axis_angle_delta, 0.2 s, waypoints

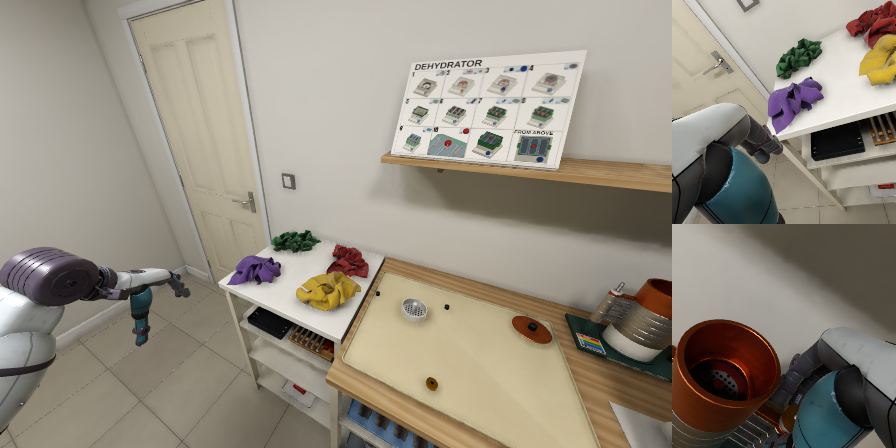R 752 -825 220, 3 -2 -100, 97 -26 4, 35, tips 22 32 153, 34 84 155, 10 91 156. L 418 552 211, 0 0 -100, -98 -18 0, 119, tips 21 14 152, 30 -130 154, 6 -130 154. Base. Camera 135 23 684, 86 22 -47, 25 -97 0

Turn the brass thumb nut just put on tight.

right position: -0.7 -2.1 -0.1; rotation: 0.30 0.27 -0.92 0.6; gripper: 3.2; thumb: -0.1 -0.1 0.0; index: 0.0 -0.1 -0.1; middle: -0.1 -0.6 -0.2
left position: 0.0 0.0 0.1; rotation: 0.50 -0.05 -0.86 0.3
base: 0.0 0.0 0.0
